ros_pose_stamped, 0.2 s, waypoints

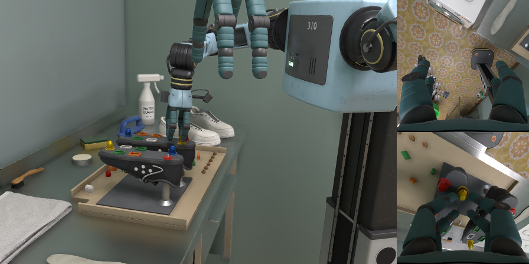R 374 -220 1081, 8 0 -100, 3 100 0, 19, tips 19 -18 131, 19 18 131, -19 15 130, -19 -15 130. L 430 388 1362, 0 0 -100, 0 -100 0, 112, tips 19 66 131, 19 -66 131, -19 -66 131, -19 66 131. Base. Camera 574 853 1413, -23 -93 -28, -97 23 3
right_pose: {position: {x: 0.3736, y: -0.2202, z: 1.0810}, orientation: {x: 0.014, y: 0.999, z: 0.001, w: 0.042}}
right_gripper: {position: 0.0193}
right_thumb: {thumb_x: 0.0185, thumb_y: -0.0177, thumb_z: 0.1312}
right_index: {index_x: 0.0186, index_y: 0.0178, index_z: 0.1306}
right_middle: {middle_x: -0.0186, middle_y: 0.0154, middle_z: 0.1300}
right_ring: {ring_x: -0.0186, ring_y: -0.0151, ring_z: 0.1300}
left_pose: {position: {x: 0.4296, y: 0.3884, z: 1.3616}, orientation: {x: 1.000, y: 0.001, z: 0.000, w: 0.000}}
left_gripper: {position: 0.1117}
left_thumb: {thumb_x: 0.0186, thumb_y: 0.0661, thumb_z: 0.1310}
left_index: {index_x: 0.0186, index_y: -0.0661, index_z: 0.1310}
left_middle: {middle_x: -0.0186, middle_y: -0.0661, middle_z: 0.1310}
left_ring: {ring_x: -0.0186, ring_y: 0.0661, ring_z: 0.1310}
base: {forward: 0.0000, left: 0.0000, turn_left: 0.000}

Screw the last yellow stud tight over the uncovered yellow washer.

right_pose: {position: {x: 0.3659, y: -0.2048, z: 1.0802}, orientation: {x: -0.467, y: 0.884, z: 0.019, w: 0.037}}
right_gripper: {position: 0.0191}
right_thumb: {thumb_x: 0.0185, thumb_y: -0.0178, thumb_z: 0.1312}
right_index: {index_x: 0.0186, index_y: 0.0183, index_z: 0.1306}
right_middle: {middle_x: -0.0186, middle_y: 0.0168, middle_z: 0.1302}
right_ring: {ring_x: -0.0186, ring_y: -0.0181, ring_z: 0.1310}
left_pose: {position: {x: 0.4294, y: 0.3887, z: 1.3614}, orientation: {x: 1.000, y: 0.001, z: 0.000, w: 0.000}}
base: {forward: -0.0001, left: -0.0001, turn_left: 0.000}
